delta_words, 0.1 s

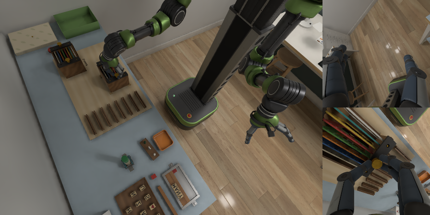R -184 763 542, 15 99 -4, 96 -15 -23, 16, tips 0 -18 145, 12 15 147, -12 16 147. L 490 598 150, 52 71 -46, -81 59 0, 126, tips 0 75 145, 12 -74 147, -12 -74 147. Base. Camera 917, 9 91 41, 100 -9 0

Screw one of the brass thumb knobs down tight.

R away 1 tipaway 1 cw 37 close 15t500511496i500493497m500491497 L right 1 tipaway 0 B500500500
